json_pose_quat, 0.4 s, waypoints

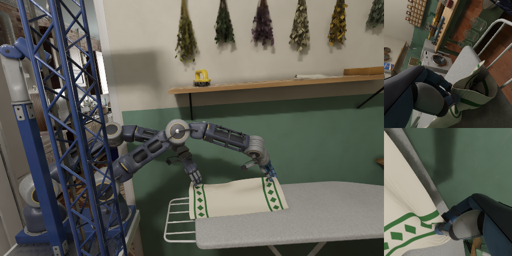R 314 -845 990, -19 -41 -89, 97 -24 -10, 0, tips 12 30 105, 18 43 106, 3 41 107, -11 38 102. L 317 -498 990, -6 -33 -94, 96 24 -15, 0, tips 15 -33 102, 17 -44 104, 3 -36 104, -11 -38 102. Camera -561 -507 1470, 97 1 -24, -1 -100 -7
{"right": {"position": [0.314, -0.845, 0.990], "rotation": [0.104, 0.758, 0.608, -0.210], "gripper": 0.000, "thumb": [0.012, 0.030, 0.105], "index": [0.018, 0.043, 0.106], "middle": [0.003, 0.041, 0.107], "ring": [-0.011, 0.038, 0.102]}, "left": {"position": [0.317, -0.498, 0.990], "rotation": [0.078, 0.596, 0.784, -0.153], "gripper": 0.000, "thumb": [0.015, -0.033, 0.102], "index": [0.017, -0.044, 0.104], "middle": [0.003, -0.036, 0.104], "ring": [-0.011, -0.038, 0.102]}}

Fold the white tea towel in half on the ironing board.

{"right": {"position": [0.360, -0.845, 0.953], "rotation": [0.082, 0.759, 0.605, -0.227], "thumb": [0.019, 0.072, 0.080], "index": [0.015, 0.018, 0.092], "middle": [0.005, 0.026, 0.098]}, "left": {"position": [0.364, -0.498, 0.953], "rotation": [0.069, 0.589, 0.788, -0.166], "thumb": [0.017, -0.061, 0.085], "index": [0.016, -0.025, 0.094], "middle": [0.005, -0.027, 0.099]}}
